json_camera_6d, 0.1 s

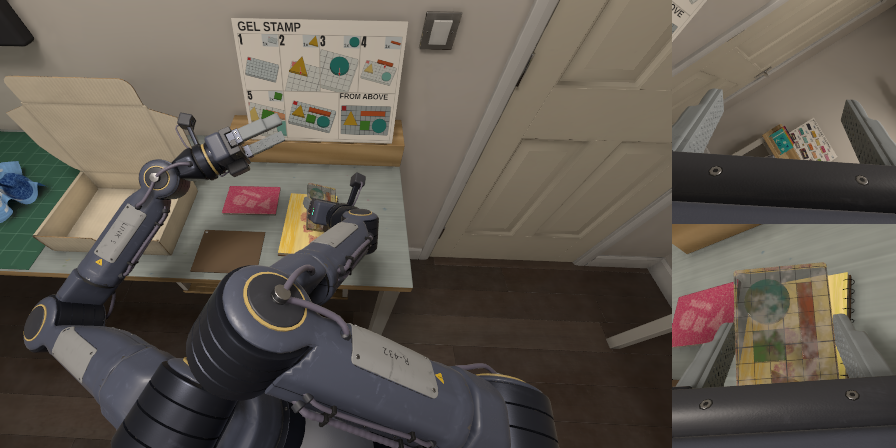R -32 -47 755, -34 -28 90, 91 16 39, 75. L -115 -179 582, 89 -44 10, 11 0 -99, 94. Base. Camera 681, 0 -58 -81
{"right": {"position": [-0.032, -0.047, 0.755], "rotation": [0.253, -0.947, -0.197, 0.907, 0.161, 0.389], "gripper": 0.075}, "left": {"position": [-0.115, -0.179, 0.582], "rotation": [-0.439, -0.897, -0.054, 0.114, 0.004, -0.993], "gripper": 0.094}, "base": [0.000, 0.000, 0.000]}

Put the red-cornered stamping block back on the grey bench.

{"right": {"position": [-0.020, -0.056, 0.748], "rotation": [0.375, -0.902, -0.213, 0.829, 0.224, 0.512], "gripper": 0.066}, "left": {"position": [-0.101, -0.170, 0.599], "rotation": [-0.404, -0.915, -0.014, 0.096, -0.027, -0.995], "gripper": 0.094}, "base": [0.000, 0.000, 0.000]}
